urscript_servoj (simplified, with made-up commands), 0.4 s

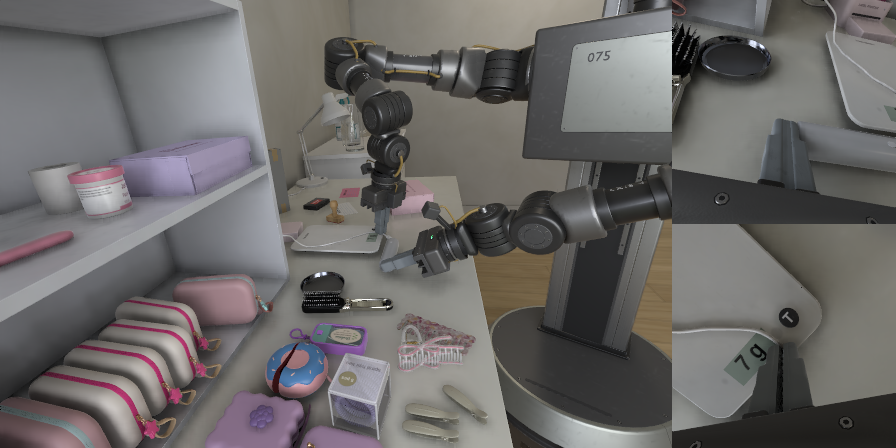R joints 114 57 -136 131 -72 -9 -102, 360 -428 31, -4 -17 -98, -99 16 1, 2. L joints 73 -14 -113 73 0 -23 -92, 497 -319 24, 34 -84 -42, -93 -37 0, 0. Torso joints 554. Camera 995 17 368, -67 -64 -38, -65 75 -10
right: servoj([1.9813, 0.9899, -2.3786, 2.2873, -1.2544, -0.1508, -1.7846])
right: rq_move(250)
left: servoj([1.2662, -0.2421, -1.9709, 1.2763, -0.0035, -0.3972, -1.6035])
left: rq_move(255)
set_torso([0.554])

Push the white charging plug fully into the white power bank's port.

right: servoj([1.9689, 0.9378, -2.3681, 2.3141, -1.2628, -0.1533, -1.6990])
right: rq_move(255)
left: servoj([1.2661, -0.2413, -1.9709, 1.2766, -0.0030, -0.3968, -1.6036])
